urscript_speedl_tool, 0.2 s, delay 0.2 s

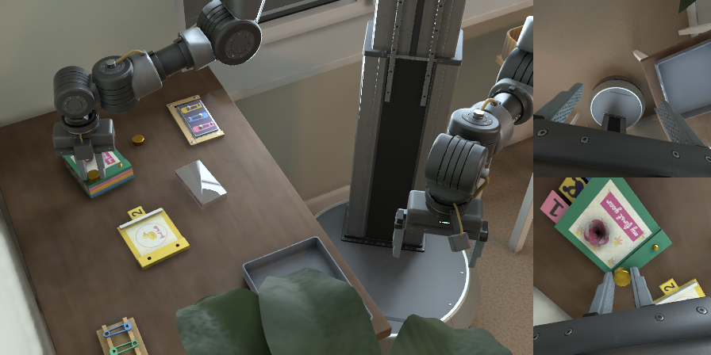R -359 1123 1093, 0 100 -1, 99 0 12, 24. L 265 1002 786, 0 100 0, -98 0 19, 110. Base. Camera 1181, -1 72 69, 100 1 0

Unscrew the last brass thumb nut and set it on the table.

speedl(in_tool([0.001, 0.002, 0.000, -0.02, 0.00, -2.07]), a=5) # right
rq_move(221) # right
speedl(in_tool([0.000, 0.000, 0.000, 0.00, 0.00, 0.00]), a=5) # left
rq_move(0) # left
set_base([0.000, 0.000, 0.00])
